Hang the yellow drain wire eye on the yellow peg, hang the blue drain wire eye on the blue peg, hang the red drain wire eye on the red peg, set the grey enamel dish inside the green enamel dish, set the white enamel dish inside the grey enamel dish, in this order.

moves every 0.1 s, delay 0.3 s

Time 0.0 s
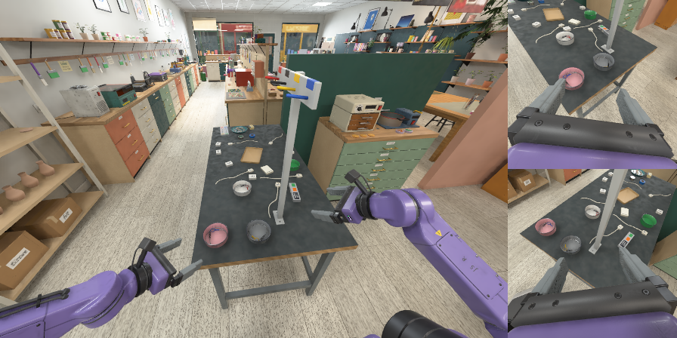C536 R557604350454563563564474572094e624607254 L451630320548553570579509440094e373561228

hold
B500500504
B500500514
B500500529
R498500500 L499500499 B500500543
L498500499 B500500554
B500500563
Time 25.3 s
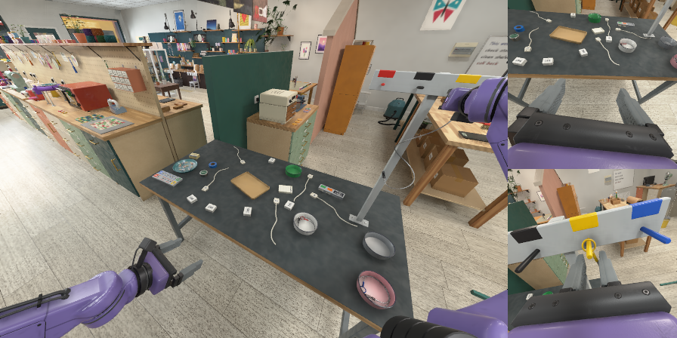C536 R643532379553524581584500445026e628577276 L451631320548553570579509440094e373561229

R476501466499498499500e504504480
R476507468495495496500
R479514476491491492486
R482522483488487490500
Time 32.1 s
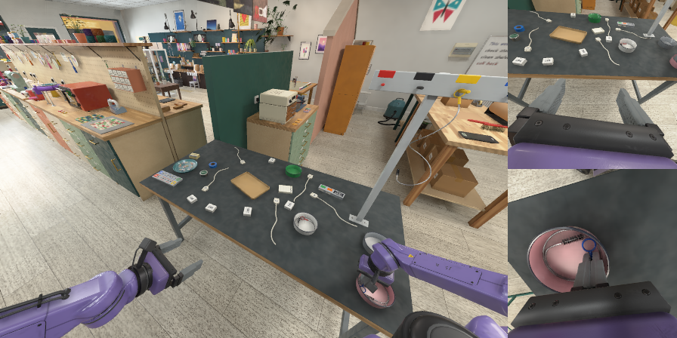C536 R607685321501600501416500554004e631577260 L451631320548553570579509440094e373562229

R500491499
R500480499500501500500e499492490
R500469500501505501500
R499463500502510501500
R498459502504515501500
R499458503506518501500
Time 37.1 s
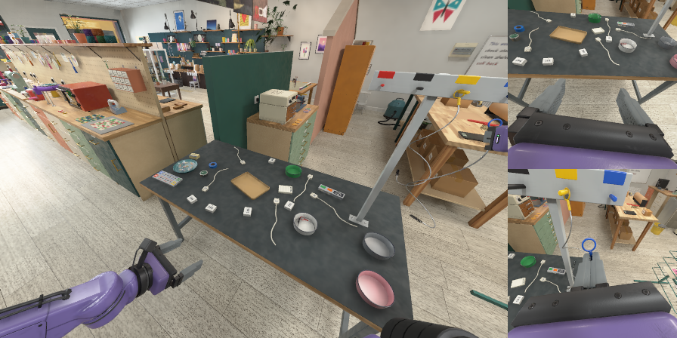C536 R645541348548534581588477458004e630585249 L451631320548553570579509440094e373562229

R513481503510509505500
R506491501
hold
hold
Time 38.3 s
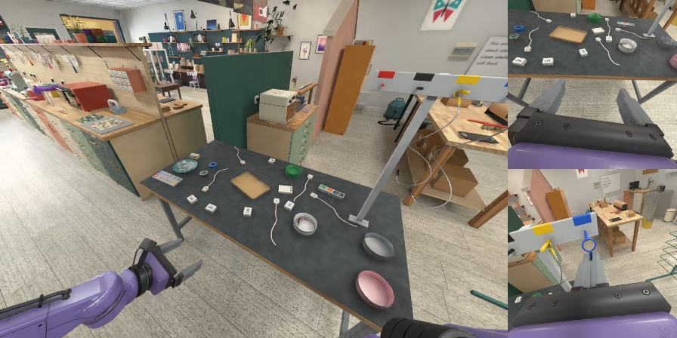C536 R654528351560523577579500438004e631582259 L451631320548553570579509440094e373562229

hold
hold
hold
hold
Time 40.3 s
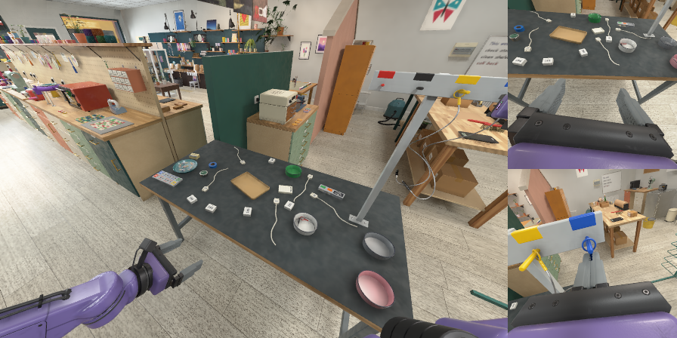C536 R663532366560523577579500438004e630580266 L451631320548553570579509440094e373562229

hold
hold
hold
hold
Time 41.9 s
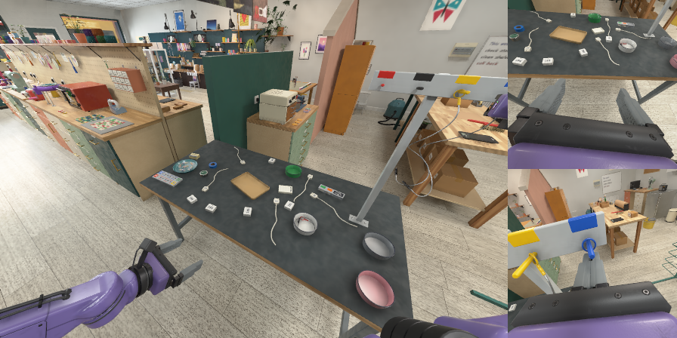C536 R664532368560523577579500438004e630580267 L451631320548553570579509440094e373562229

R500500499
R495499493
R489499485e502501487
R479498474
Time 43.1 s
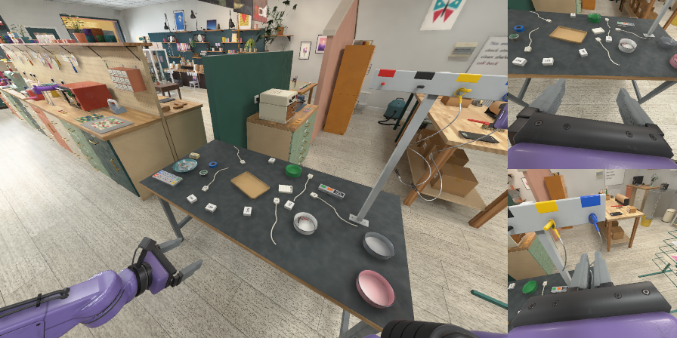C536 R647535350558531575581488442012e631580255 L451630321548553570579509440094e373561229

R469552517479491497500
R470552519480490498500
R472552519480490497500
R472551520480489498500
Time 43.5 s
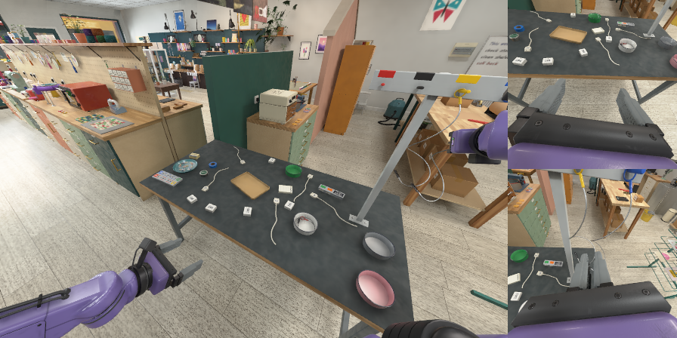C536 R633553352555547569584470454012e631577253 L451631320548553570579509440094e373561229

R472550520480489498500
R471550520481488499500
R471551519482488499500
R471551519482487499500
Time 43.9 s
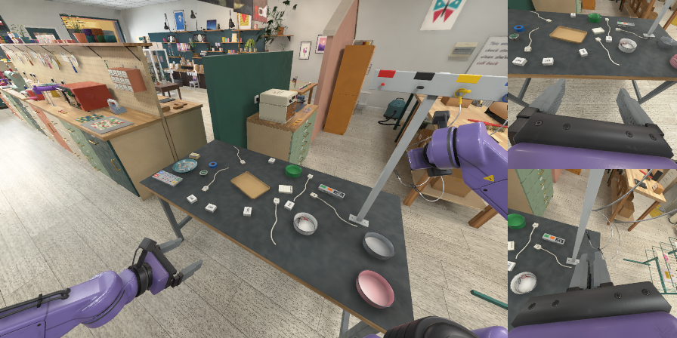C536 R622572359549562562587457474012e631575258 L451630320548553570579509440094e373561229

R471550519483487499500
R471550519483486500500
R471550519483486501500
R471550519483485501500
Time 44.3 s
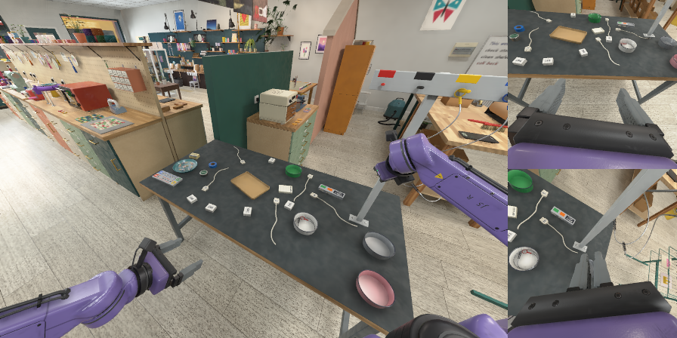C536 R612590366541574552588452499012e630574268 L451630320548553570579509440094e373561229

R471549519484485502500
R472549519485484502500
R472549519486484503500
R471549519486484503500
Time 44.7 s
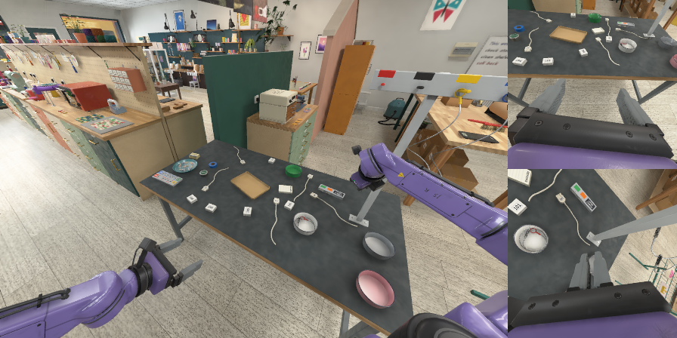C536 R601609373533585541586454525012e627575280 L451630320548553570579509440094e373561229

R471549519486484504500
R471549519487483504500e478515532
R471548519487483505500
R472549518487483505500
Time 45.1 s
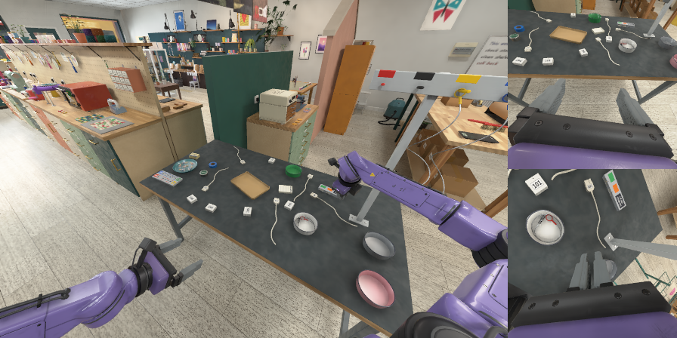C536 R591627380524592530579464549012e622577292 L451630320548553570579509440094e373561229

R473549518488483506500
R475551516489482507500
R477551514490482507500
R483547509491484507500
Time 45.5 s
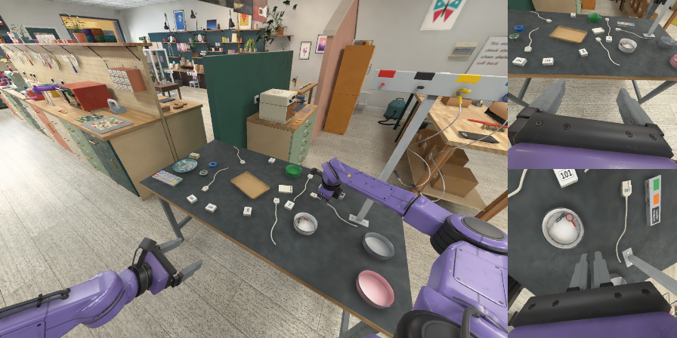C536 R580645386514598516568478570012e613583305 L451630320548553570579509440094e373561229

R490541505493487506500
R497528501496492504500
R500513500498496502500
hold
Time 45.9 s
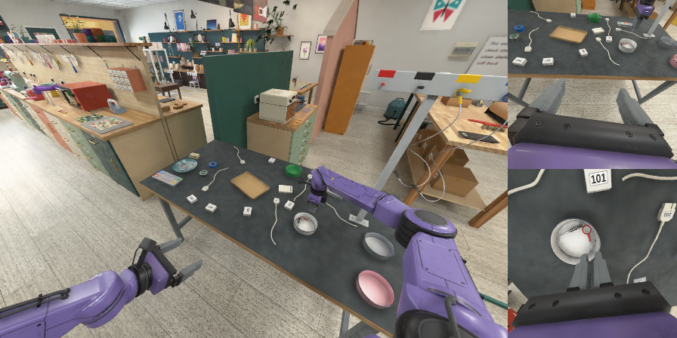C536 R571664391504600504552495585012e601590314 L451630320548553570579509440094e373561228

hold
hold
R500509502501500500500
R501519503501499501500
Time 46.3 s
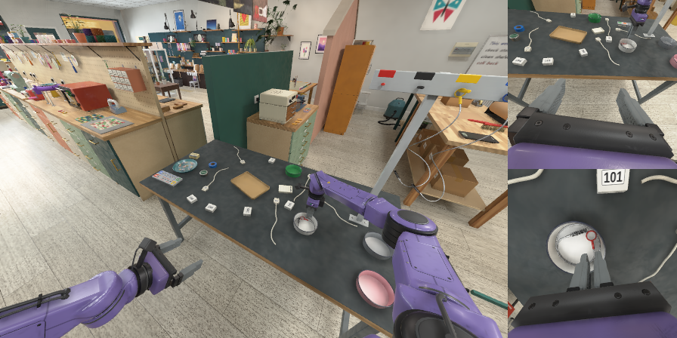C536 R571671392500600499545501589012e597593316 L451630320548553570579509440094e373561229

R501525502
R500524501
R500521500
R500518500
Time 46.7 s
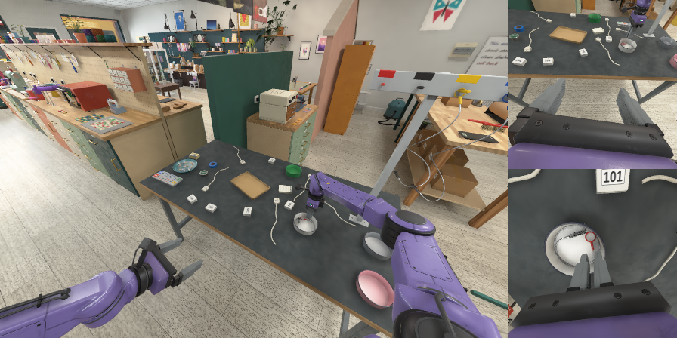C536 R571674392500600500545500589012e597594316 L451630320548553570579509440094e373561229

R501514500
R500510500
R500506500
hold
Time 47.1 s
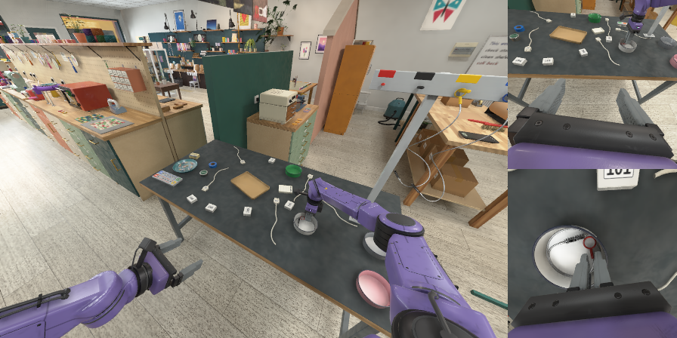C536 R571682392499600500545500590012e594598317 L451630320548553570579509440094e373561229

hold
hold
R500502500500500500488
hold
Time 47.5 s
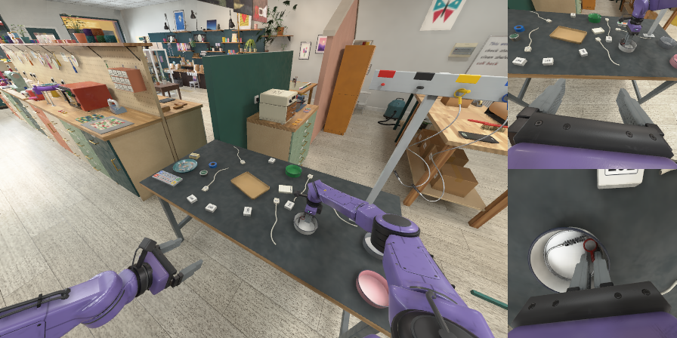C536 R571685393500600500545500590012e593599318 L451630320548553570579509440094e373561229

hold
hold
hold
hold
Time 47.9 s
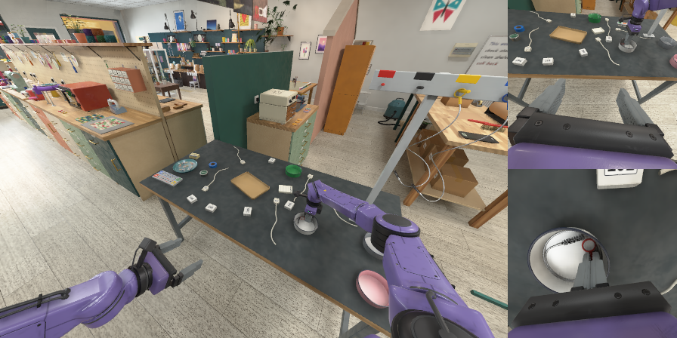C536 R571685393500600501545500590004e593599317 L451630320548553570579509440094e373561229

R500492499
R500480499500500500500e510494496
R501464501503503499500
R501452501505507498500
R501443502509511497500
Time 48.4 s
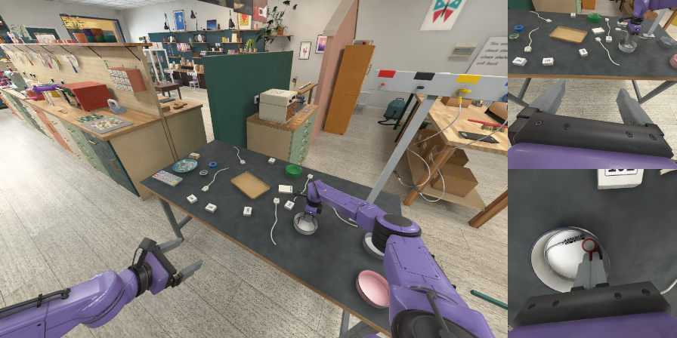C536 R571683392500600501545500590004e593598317 L451630320548553570579509440094e373561229

R501439503511514496500
R501438503513516496500
R501437503514517497500
R501437503515516498500
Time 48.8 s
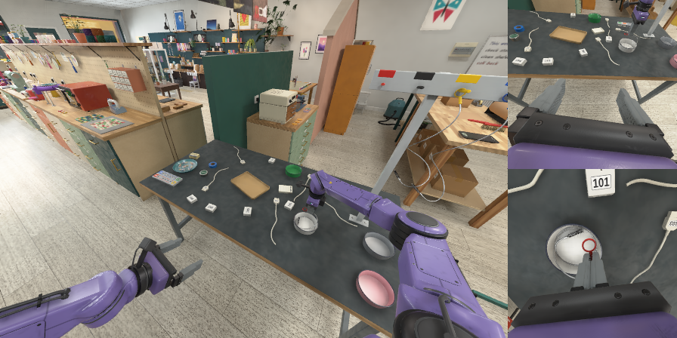C536 R571666393503600509553491585004e601592314 L451630320548553570579509440094e373561229

R501436503515516498500
R502436503515516499500e509488492
R501436504515516499500e508490492
R501436504516515500500e506490494
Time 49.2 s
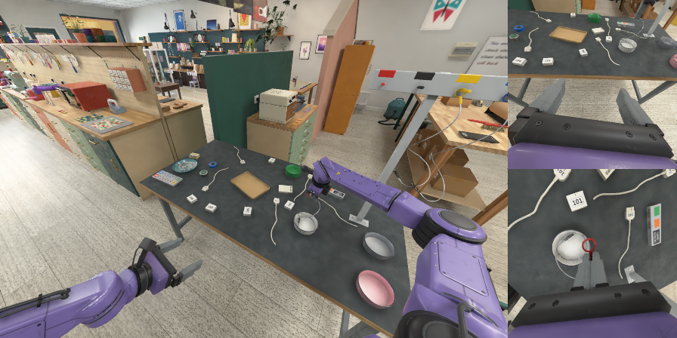C536 R572642394510596526568475569004e609584309 L451630320548553570579509440094e373561229

R502436503516515501500e505489495
R502435501516515501500
R503436498517514502500
R503435496517514502500
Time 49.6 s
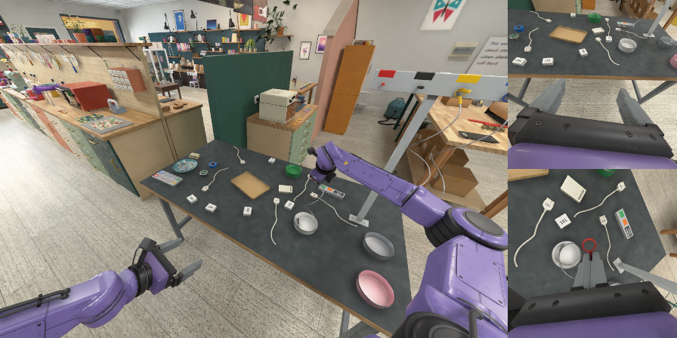C536 R572619395516589542580463548004e612580306 L451630320548553570579509440094e373561229

R504436493517513503500
R505437490517513504500
R506438487518512504500
R507438484518512505500
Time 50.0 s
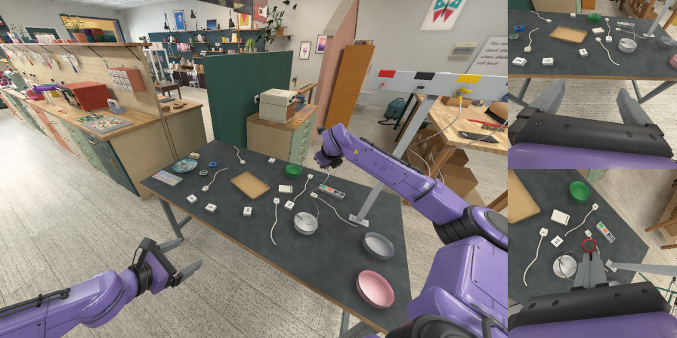C536 R573595395523579556588458524004e614575304 L451630320548553570579509440094e373561229

R508439481518512505500
R509440478518511506500
R509442475519510506500
R510442474519509506500
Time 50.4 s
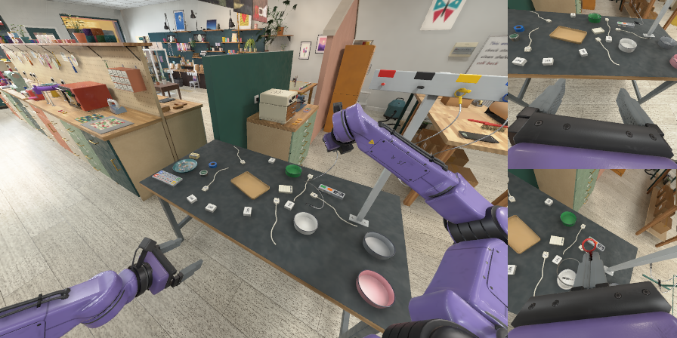C536 R575572390528567569592461501004e616572301 L451630320548553570579509440094e373561229

R512442474519509507500
R515441477519509507500e502497497
R518443483519508508500
R523453501519507508500
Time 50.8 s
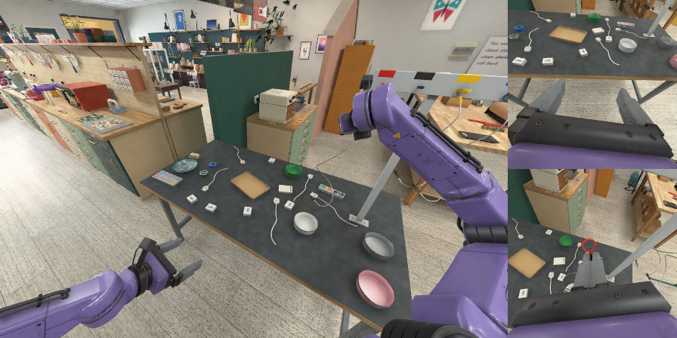C536 R579550381532551580594471481004e618569297 L451630320548553570579509440094e373561229

R528464519519506508500
R528479531517505507500
R524490532514503505500
R514498523509501503500
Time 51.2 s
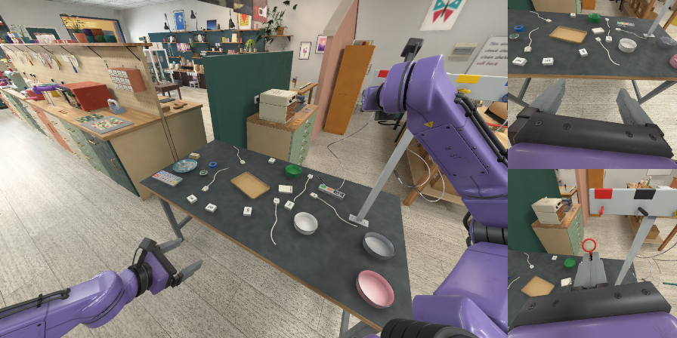C536 R586531377536535587593488466004e619568296 L451630321548553570579509440094e373561229

R506500511
hold
hold
hold
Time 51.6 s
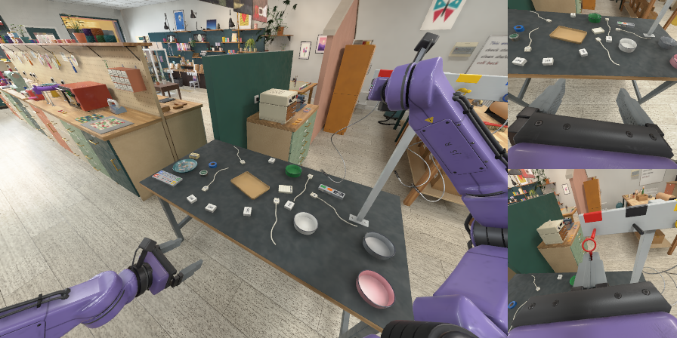C536 R594527387537524590592499462004e619569295 L451630320548553570579509440094e373561228

hold
hold
hold
hold
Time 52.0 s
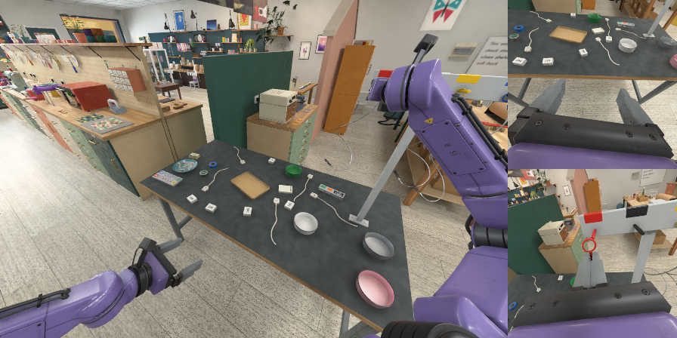C536 R594527387537523590593499462004e620570295 L451630320548553570579509440094e373561229

hold
hold
hold
hold
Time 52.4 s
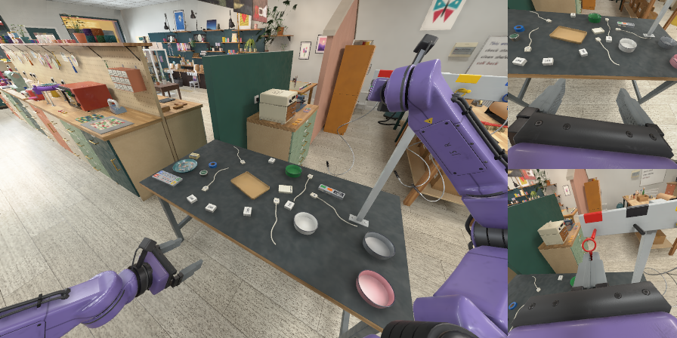C536 R594527387537523590593499462004e620570295 L451630320548553570579509440094e373561229

hold
hold
hold
hold
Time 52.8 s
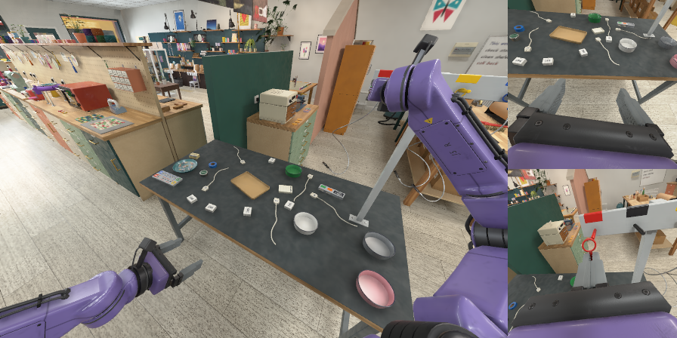C536 R594527387537524590593499462004e620570295 L451630320548553570579509440094e373561229

hold
hold
hold
hold
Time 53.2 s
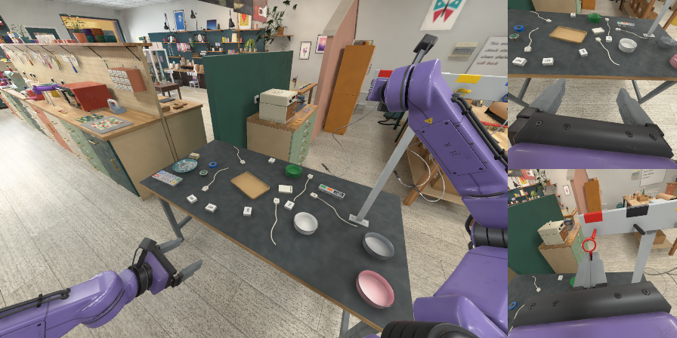C536 R594527387537524590593499462004e620570295 L451630320548553570579509440094e373561229

hold
R506503509
R511507519501501500500
R516509527
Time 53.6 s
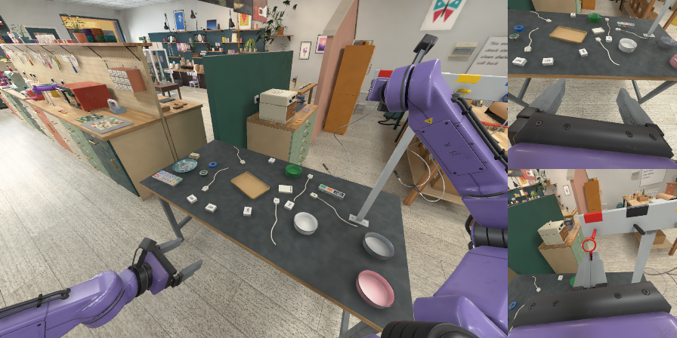C536 R594527387537523590593499462004e620570295 L451630320548553570579509440094e373561229

R517509529
R517507527
R514505523
R511503518
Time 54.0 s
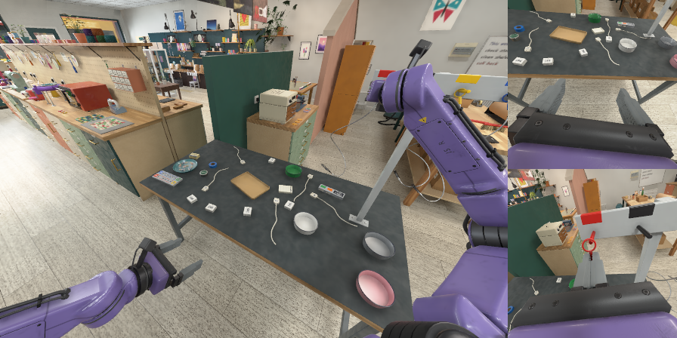C536 R598529394538523590592500461004e619570296 L451630320548553570579509440094e373561229

R508503513
R505502508
hold
hold
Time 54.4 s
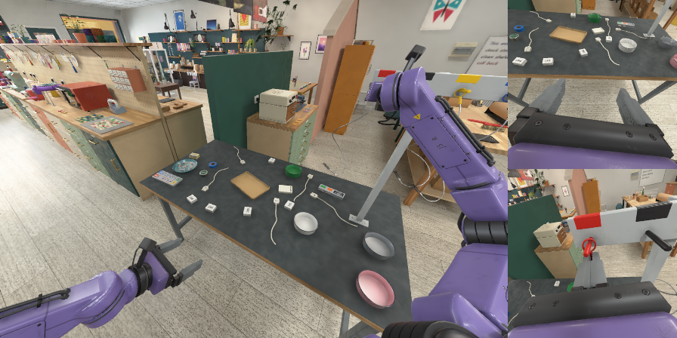C536 R603531402538523590592500461004e618570298 L451630320548553570579509440094e373561229

hold
hold
R500499500500500501500
hold
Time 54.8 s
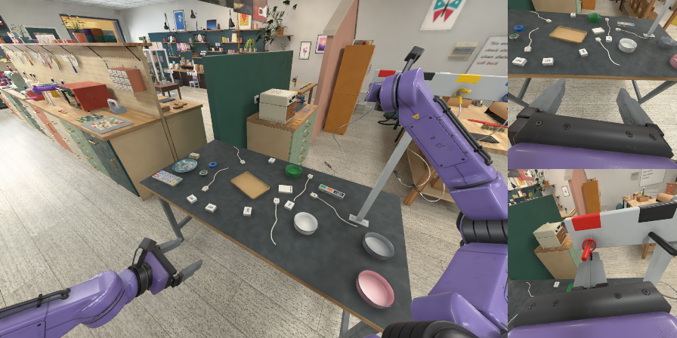C536 R603532404538523590592500461004e618570298 L451630320548553570579509440094e373561229

hold
R500500499
hold
hold
